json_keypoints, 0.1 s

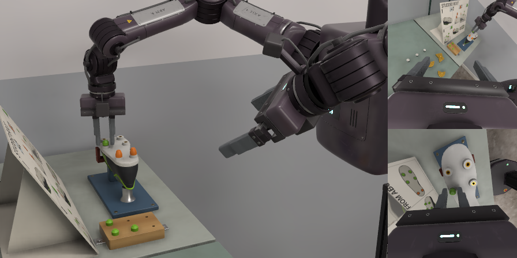R 562 -416 151, 0 -1 -100, -97 23 0, 24. L 457 204 377, 36 -75 -55, -72 -60 36, 110. Base. Camera 808 945 656, -32 -89 -33, -94 34 -1
{"right": {"points": [561.5, -415.7, 270.7, 583.3, -421.6, 150.8, 540.2, -411.2, 150.7]}, "left": {"points": [413.6, 294.7, 442.3, 410.3, 165.1, 399.7, 503.3, 243.2, 353.4]}, "base": [0.0, 0.0, 0.000]}

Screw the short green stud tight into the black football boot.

{"right": {"points": [562.9, -415.6, 271.1, 584.2, -413.1, 151.0, 540.2, -418.9, 151.2]}, "left": {"points": [413.3, 295.3, 442.2, 410.1, 165.6, 399.6, 503.2, 243.7, 353.3]}}
